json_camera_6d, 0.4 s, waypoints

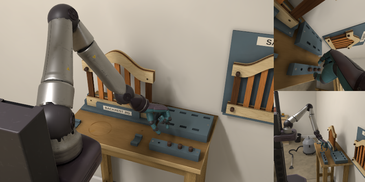R 107 154 1335, 37 91 20, 76 -41 51, 20, tips 15 22 124, 15 71 125, 7 43 74, -10 41 66, -21 39 60. Base. Camera 1761, -2 -84 -54
{"arm": {"position": [0.107, 0.154, 1.335], "rotation": [-0.542, 0.038, 0.840, 0.756, -0.414, 0.507], "gripper": 0.020, "thumb": [0.015, 0.022, 0.124], "index": [0.015, 0.071, 0.125], "middle": [0.007, 0.043, 0.074], "ring": [-0.010, 0.041, 0.066], "little": [-0.021, 0.039, 0.060]}, "base": [0.000, 0.000, 0.000]}

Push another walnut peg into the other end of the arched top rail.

{"arm": {"position": [0.132, 0.207, 1.350], "rotation": [-0.564, 0.114, 0.817, 0.734, -0.383, 0.560], "gripper": 0.020, "thumb": [0.015, 0.022, 0.124], "index": [0.015, 0.070, 0.125], "middle": [0.007, 0.044, 0.074], "ring": [-0.010, 0.041, 0.065], "little": [-0.021, 0.039, 0.060]}, "base": [0.000, 0.000, 0.000]}
